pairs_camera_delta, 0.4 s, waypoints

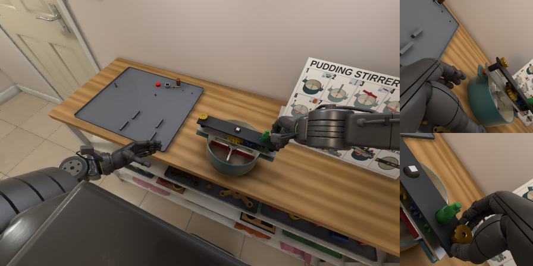R 226 21 514, 0 60 80, 8 -80 60, 24, tips 12 21 104, 20 57 105, 6 58 105, -9 34 55, -18 33 50. L -140 61 528, 99 12 -5, -10 54 -84, 81, tips 13 10 103, 18 -89 104, 3 -90 105, -11 -90 102, -24 -88 86. Base. Camera 589, 0 -59 -81

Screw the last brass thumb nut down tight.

R: position x=+0 y=+0 z=+0 rotation rx=+0.6 ry=-8.4 rz=-11.2 grip=-19 thumb thumb_x=+2 thumb_y=+21 thumb_z=-7 index index_x=-1 index_y=-9 index_z=-2 middle middle_x=-1 middle_y=-10 middle_z=-4 ring ring_x=+0 ring_y=+0 ring_z=-2 little little_x=+0 little_y=+0 little_z=-1 | L: position x=+0 y=+0 z=+0 | base forward=+0 left=+0 turn_left=+0.0
